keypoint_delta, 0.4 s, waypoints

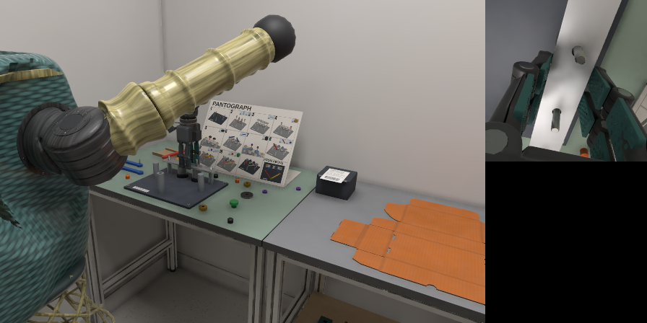R -190 486 1317, 0 100 0, 50 0 87, 39. Base. Camera 563, 1 34 94, 100 -3 0

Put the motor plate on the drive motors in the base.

R500501499493499490505499511 B500500500
